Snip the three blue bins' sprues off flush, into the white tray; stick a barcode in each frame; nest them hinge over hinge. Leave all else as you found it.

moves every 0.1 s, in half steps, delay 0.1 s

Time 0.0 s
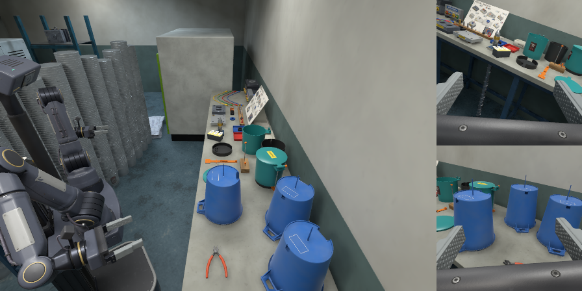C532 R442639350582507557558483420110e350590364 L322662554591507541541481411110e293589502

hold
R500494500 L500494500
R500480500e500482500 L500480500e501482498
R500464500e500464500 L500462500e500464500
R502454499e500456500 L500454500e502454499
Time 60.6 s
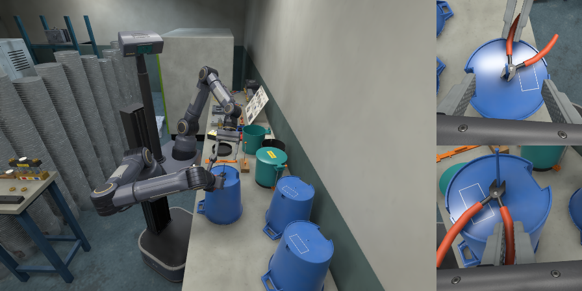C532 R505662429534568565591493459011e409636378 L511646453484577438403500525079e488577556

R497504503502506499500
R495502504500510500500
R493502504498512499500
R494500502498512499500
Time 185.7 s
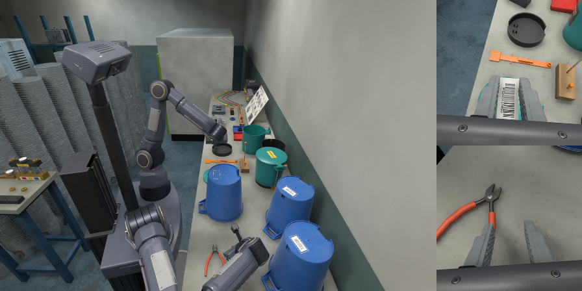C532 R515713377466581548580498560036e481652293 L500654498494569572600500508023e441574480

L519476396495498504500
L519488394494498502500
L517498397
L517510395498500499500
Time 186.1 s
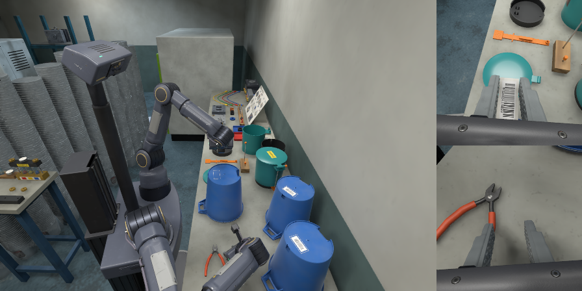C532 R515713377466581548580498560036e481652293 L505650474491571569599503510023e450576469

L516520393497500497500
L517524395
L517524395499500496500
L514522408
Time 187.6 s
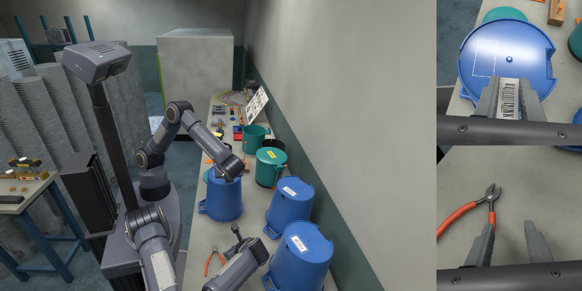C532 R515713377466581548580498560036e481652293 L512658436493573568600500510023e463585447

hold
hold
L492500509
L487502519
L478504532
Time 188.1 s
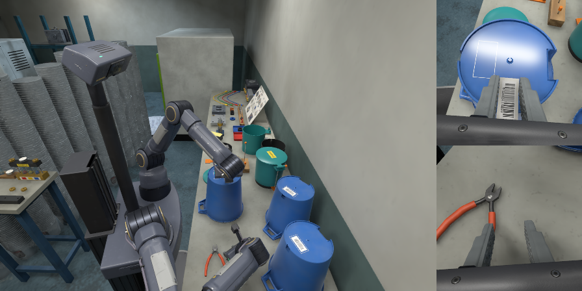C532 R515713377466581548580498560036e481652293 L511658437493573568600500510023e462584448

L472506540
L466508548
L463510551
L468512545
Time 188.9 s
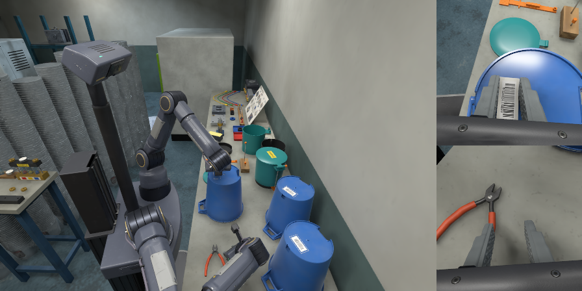C532 R515713377466581548580498560036e481652293 L501663453493573568600500510023e456579458

hold
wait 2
L496500501
L496502501
L496504501499502498500
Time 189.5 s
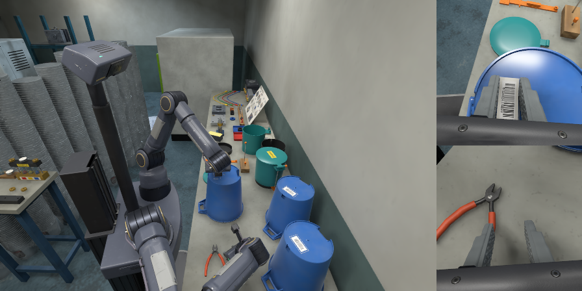C532 R515713377466581548580498560036e481652293 L500664453493573568600500510023e456579458

L497504503499502498510
L497502503498500501504
L498500501
L498496501500500500500
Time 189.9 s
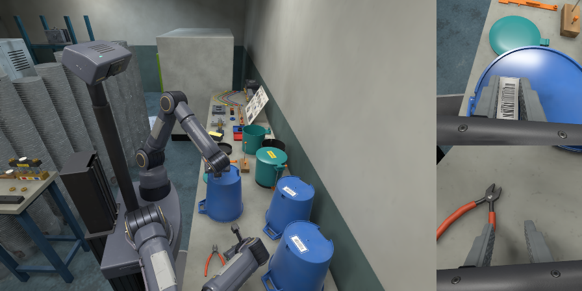C532 R515713377466581548580498560036e481652293 L500665453494573568600500509030e456579458

L498492501
L496486501
L497484503
L497486503
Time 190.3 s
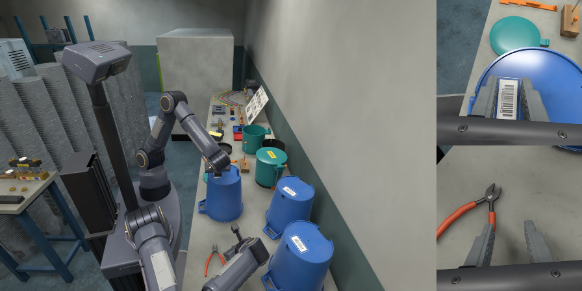C532 R515713377466581548580498560036e481652293 L500663453494573568600500509027e455578459

L498490501
L498494501
hold
hold
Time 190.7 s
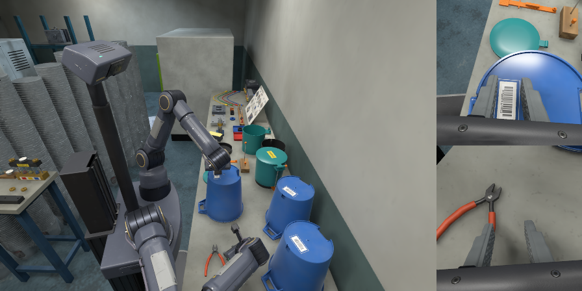C532 R515713377466581548580498560036e481652293 L500661452494573568600500509027e455578459

R504486499499502498540 L497500503499500498473
R512470498501506498540
R525446494503510497540 L497504505500500500500
R537424491505514494540 L498512507
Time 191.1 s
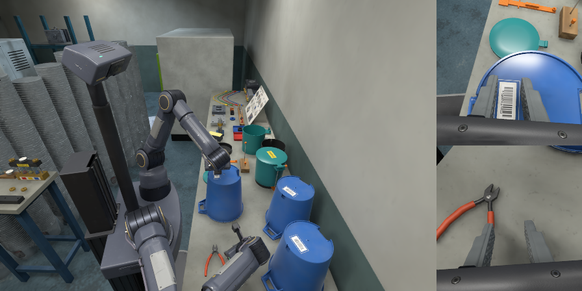C532 R517709377468581550582497558043e480649293 L500661453494573568600499509014e454578459

R547408488504516493540 L498514507
R548400488504518493540 L497514505
R548398488504518493526 L497512503
R550398487504518493500 L496512501
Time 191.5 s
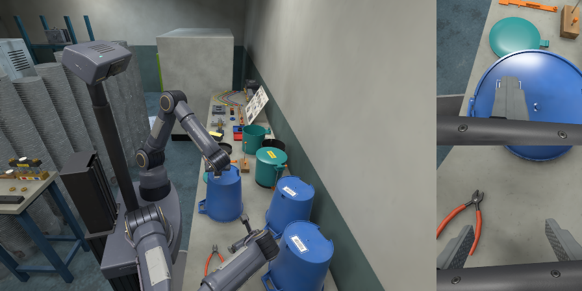C532 R526691374478581555587492548093e478641293 L500664454494573568600500509000e455579459

R550400487504518493500
R552400486506518492500
R551406483505518494500 L498496501
R555412475505522494500 L498488499
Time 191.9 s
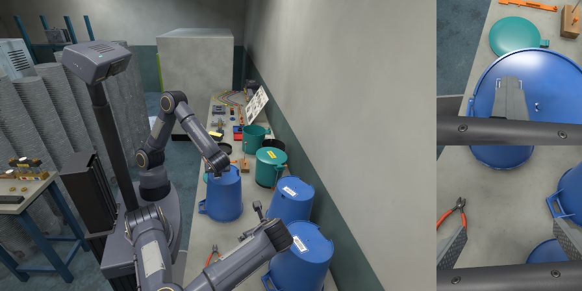C532 R539667371491579560593484534105e478630295 L500665454494573568600500509000e456579458

R558434464504526499500 L498486488
R562452450504530505500 L498490480500500500500
R566472441503534510500 L499500482
R570484435503536510500 L499510490
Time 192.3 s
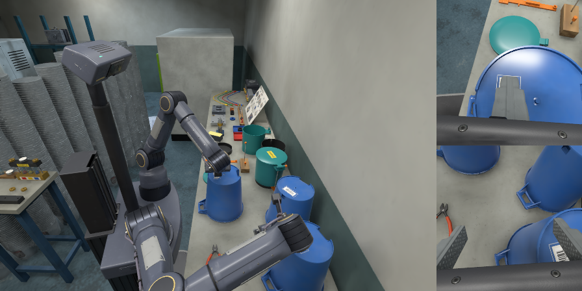C532 R551654363501578563597484517105e479626297 L501663451494573568600500509000e456579457

R570494433505536511500 L499514496
R570506435505534511500 L498512499
R566522443507530510500 L496506501
R562534450511526509500 L496504501
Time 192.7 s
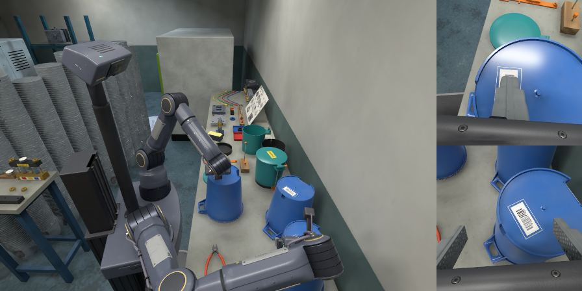C532 R568653347513576564599494488105e486629301 L501665449494573568600500509000e457580456

R549536460511520507500 L496498499
R530526476506512505500 L497488497
R512512490502506501500 L498484486
R502502499 L499490477
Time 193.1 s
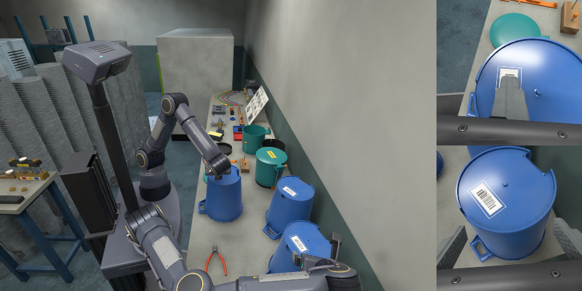C532 R578660340517572567597500475105e491634303 L501664448494573568600500509000e457580455

L499502482
L499510490
L497512497
L498512501
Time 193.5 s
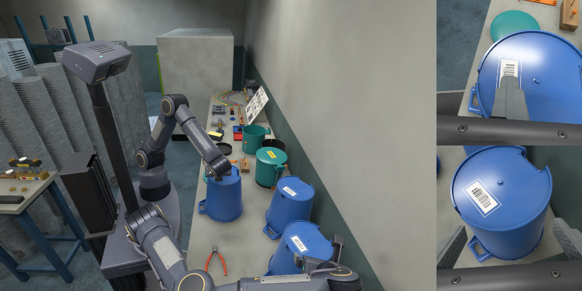C532 R578660340517572567597500475105e491634303 L501664445494573568600500509000e458581453

hold
hold
L499498502
L499486502
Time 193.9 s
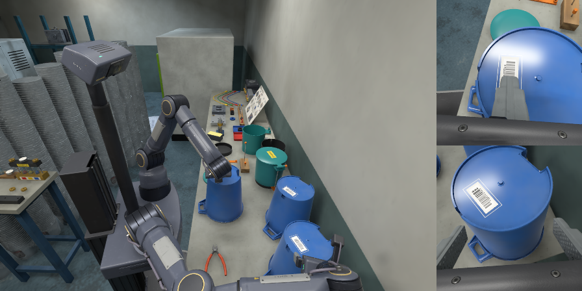C532 R578660340518572567597500475105e491634303 L501665445494573568600500509000e458581453

L498470501
L501462498500504500500
L510468491498512501500
L520482484498522501540
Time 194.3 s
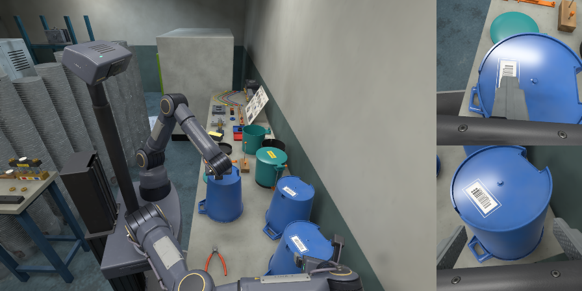C532 R578660340517572567597500475105e491634303 L502659444495573568600500507000e456580454

L532490476499530502540
L538496468499536502540
L542500465497538503540
L542500465497540503540
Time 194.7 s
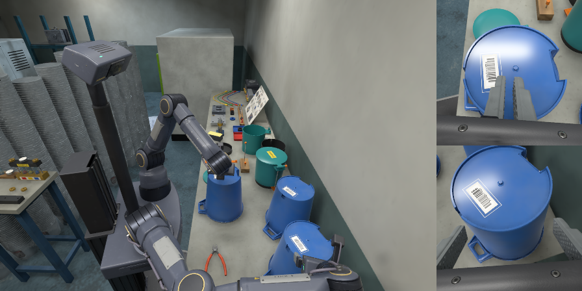C532 R578660340517572567597500475105e491634303 L508658439507574567599502488016e457580453

L540498467497540503540
L540498467496538501540
L542498465496538501540
L540500465499540502531
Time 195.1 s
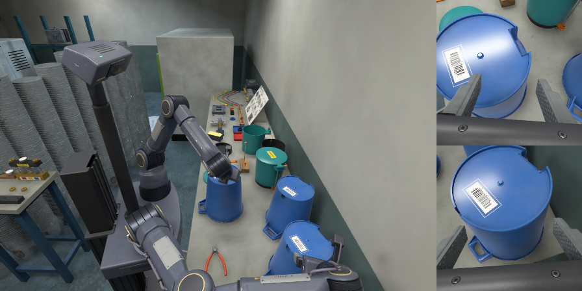C532 R578660340517572567597500475105e491634302 L519657430526576559590504456081e459582451

L540500465497540503500
L539498463496538501500
L537498464496538501500
L537498464497538503500
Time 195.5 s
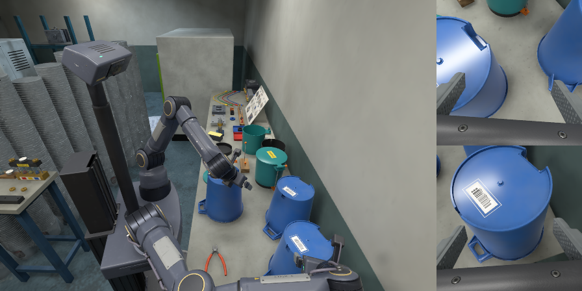C532 R578660340517572567597500475105e491634302 L529658422540578548573504432105e461583452

L539498463497538503500
L539500461497540503500
L537500462497540503500
L537498462496538501500
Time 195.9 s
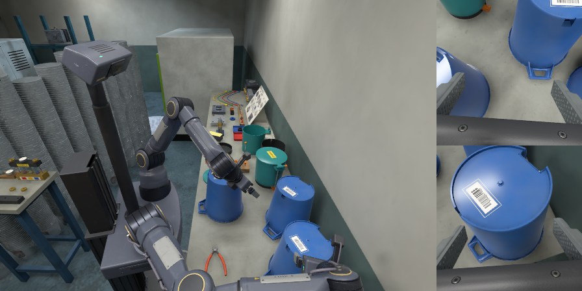C532 R578660340517572567597500475105e491634302 L536658414549580535553505415105e463584453

L537498464496538501500
L537498462497540503500
L537498462497540503500
L535498463496538501500
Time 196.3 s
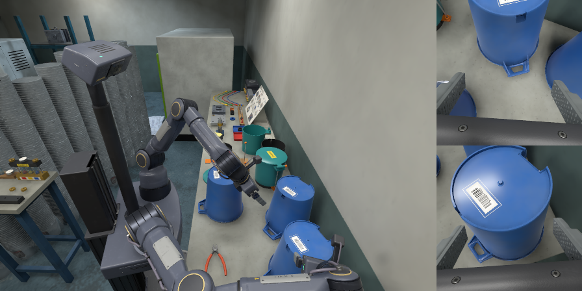C532 R578660340517572567597500475105e491634302 L546658405555582516523504403105e469587456

L534500461496538501500
L532500461496538499500
L530502462495538497500
L528504462494538495500
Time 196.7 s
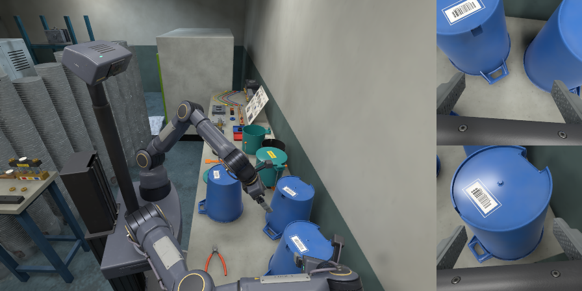C532 R578660340517572567597500475105e491634302 L554658396557582497494501400105e474592458

L526504461492538494500
L526504461492538494500
L524504462492538494500
L522504462494538493500
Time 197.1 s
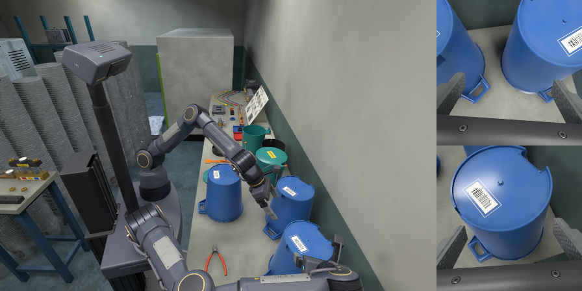C532 R578660340517572567597500475105e491634302 L561659387556580477466497406105e481598462

L521502467495538491500
L522502468495538491500
L517500472495534489500
L514500477497530489500
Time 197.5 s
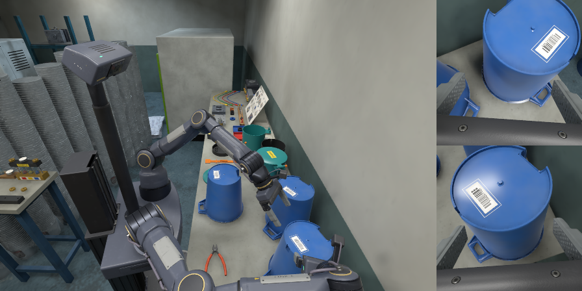C532 R578660340517572567597500475105e491634302 L566660380552575459441497419105e487607465

L508500485500522492500
L504498493500514494500
L499498498
hold
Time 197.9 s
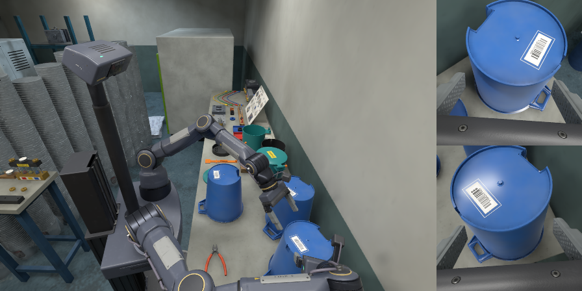C532 R578660340517572567597500475105e491634302 L568660376549572451430500429105e490611466

hold
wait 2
R497496505
hold
hold
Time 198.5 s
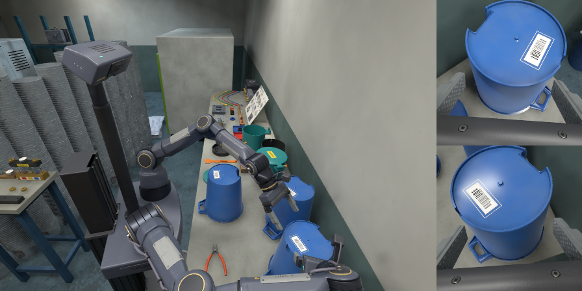C532 R578660340517572567597500475105e491634302 L568660376549572451430500429105e490611466

R497496503
hold
R497498503
R496506501 L496504501
R494516502 L496514501
R495532504 L496534499
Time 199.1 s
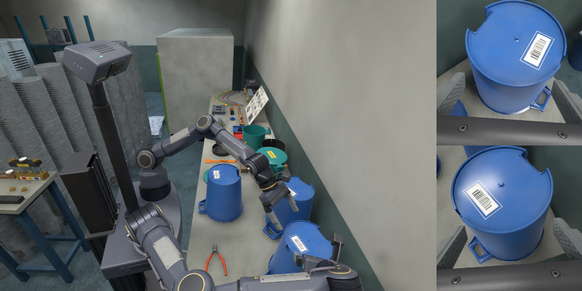C532 R578661341517572567597500475105e491634302 L568661376549572451430500429105e490611466

R493548506 L496552499e508514493
R492554509 L498556494e509518489
R491548513 L499546490498500501500e510520484
R491534519500504500500 L501534483498496501500
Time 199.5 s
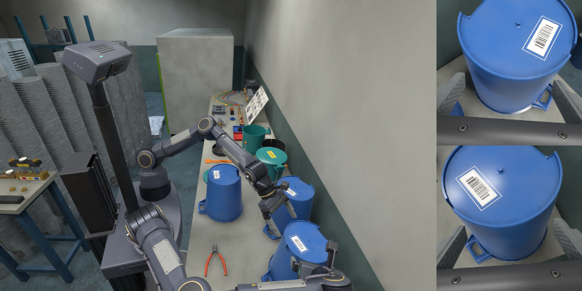C532 R577672342517572567597500475105e489640299 L568672375549572451430500429105e492614464

R493518525500508500500 L504516480500492500500
R494506523500510500500 L503504480500492500500
R493502525500508500500 L503500482499492498500
R493500525500504500500 L501500483
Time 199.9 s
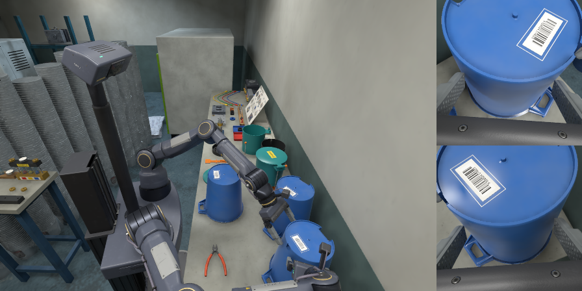C532 R577676344522572565595500468107e485640297 L569676372552572455434500424107e491614458

L499498484498500499500
R492498523502494499496
R492498521
hold
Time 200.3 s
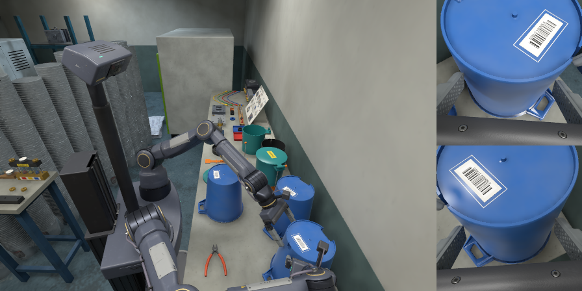C532 R577676345525573564593499464108e484639297 L570676372553573457437500423107e491614457

hold
R492498521502492501500
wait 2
R492490521 L498492486
R492482521 L498482486
R487458525502494501500 L495460491498506499500
R480436531504498501500 L491436497498508499500
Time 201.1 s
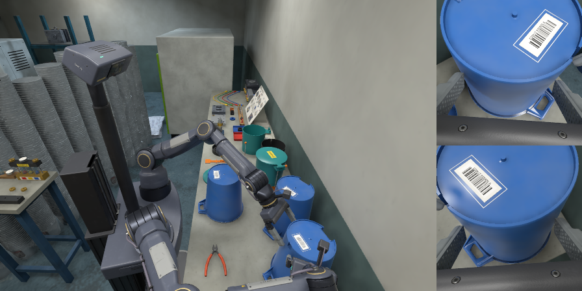C532 R577673345525573563593499464108e484637297 L570673372553573457436500423107e491613458

R474416537504502499500 L487418504495512497500
R471406542504504501500 L484408509495514497500
R468398545504504501500 L481400512498516499500
R466396546504506499500 L479398513498518499500
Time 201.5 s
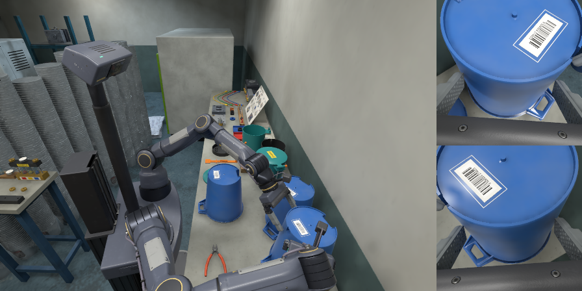C532 R572655349530573562590500457107e479626297 L567654377549573453431500428107e488608465

R466396546502506499500 L479398513496518499500
R466392548504506499500e485456513 L479396513495518497500
R466392548504508499500e486458515 L477396513497518497500
R466394546504508499500e490464516 L477398513498520499500
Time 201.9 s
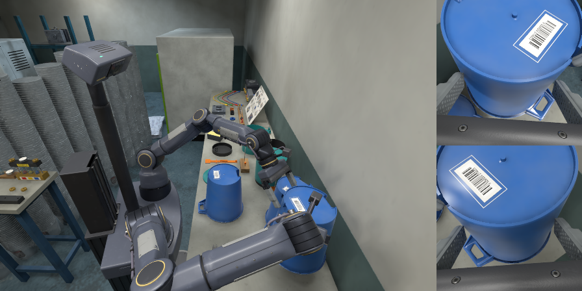C532 R566634355536573558585500447107e472614300 L564633383544573448424500435107e485603471

R466398548504506499500e497468520 L477400513498520499500
R469402551504506499500e497464524 L475404516498518499500
R469414564502502499500 L473418529498514499500
R473432577 L471440544
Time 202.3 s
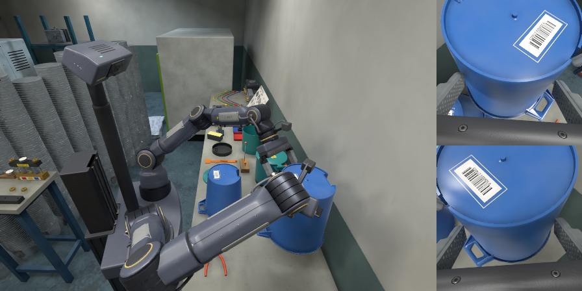C532 R560615362541573555580500440107e470605305 L561614390540573444419500442107e482600471

R479456596 L473462562496506499500
R480476608503490497500 L472480575496502499500
R480484616503488497500 L470488582498500499500
R480486616504486499500 L470490582498498499500
